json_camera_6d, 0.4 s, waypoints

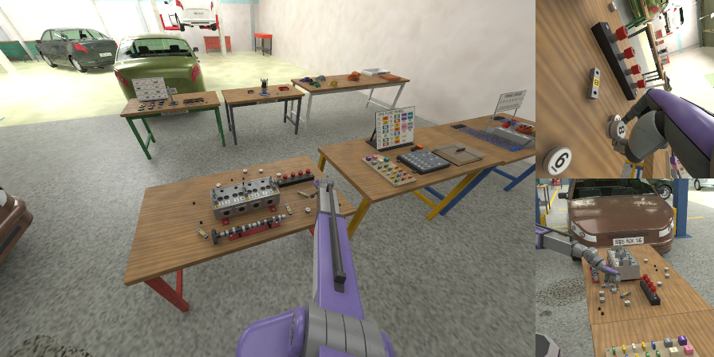R 334 81 1134, 44 56 70, -33 -63 71, 7, tips 15 28 122, 15 66 123, 7 33 77, -8 29 69, -16 30 60. Base. Camera 905, 0 -75 -67
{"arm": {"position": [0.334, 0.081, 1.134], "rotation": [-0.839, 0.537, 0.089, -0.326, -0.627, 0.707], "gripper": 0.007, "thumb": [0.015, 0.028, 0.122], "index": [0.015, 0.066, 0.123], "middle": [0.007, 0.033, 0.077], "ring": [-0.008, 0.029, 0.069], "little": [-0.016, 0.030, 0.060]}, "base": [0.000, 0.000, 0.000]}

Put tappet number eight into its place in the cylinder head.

{"arm": {"position": [0.243, 0.039, 1.100], "rotation": [-0.839, 0.537, 0.088, -0.327, -0.627, 0.707], "gripper": 0.000, "thumb": [0.017, 0.051, 0.113], "index": [0.019, 0.041, 0.116], "middle": [0.007, 0.031, 0.072], "ring": [-0.008, 0.028, 0.065], "little": [-0.016, 0.031, 0.058]}, "base": [0.000, 0.000, 0.000]}
